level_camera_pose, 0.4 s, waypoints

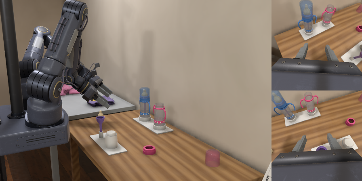R -153 423 1515, 74 66 14, 19 0 -98, 66. L -158 422 1722, 77 62 -14, -17 -1 -99, 54. Base. Camera 595, 0 23 97, 100 2 0
R462606629574566514519500402066 L460606681577562486483499401054 B500500500

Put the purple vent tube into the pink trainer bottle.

R448611624567574509513500401066 L444618695572569494491500400054
